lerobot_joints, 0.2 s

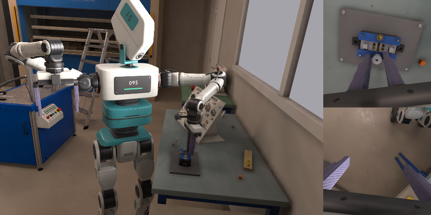R joints 17 118 11 121 -52 99 -148, 284 -370 325, 0 0 -100, 0 100 0, 128. L joints 102 54 -114 118 -90 75 -39, 396 233 73, 0 0 -100, -98 21 0, 28. Torso joints 404. Base. Camera 1260 -378 678, -84 42 -33, 43 90 6
{"right_j1.pos": 16.9, "right_j2.pos": 117.8, "right_j3.pos": 10.7, "right_j4.pos": 120.7, "right_j5.pos": -51.8, "right_j6.pos": 98.7, "right_j7.pos": -147.8, "right_grip.pos": 100, "left_j1.pos": 102.0, "left_j2.pos": 53.6, "left_j3.pos": -113.6, "left_j4.pos": 117.8, "left_j5.pos": -90.0, "left_j6.pos": 74.7, "left_j7.pos": -39.4, "left_grip.pos": 22, "t1.pos": 403.8, "forward.pos": 0.0, "left.pos": 0.0, "turn_left.pos": 0.0}

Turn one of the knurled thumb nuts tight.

{"right_j1.pos": 16.9, "right_j2.pos": 117.8, "right_j3.pos": 10.7, "right_j4.pos": 120.7, "right_j5.pos": -51.9, "right_j6.pos": 98.7, "right_j7.pos": -147.8, "right_grip.pos": 100, "left_j1.pos": 102.0, "left_j2.pos": 53.4, "left_j3.pos": -113.6, "left_j4.pos": 117.7, "left_j5.pos": -90.1, "left_j6.pos": 74.7, "left_j7.pos": -39.3, "left_grip.pos": 0, "t1.pos": 403.8, "forward.pos": -0.1, "left.pos": 0.0, "turn_left.pos": 0.0}
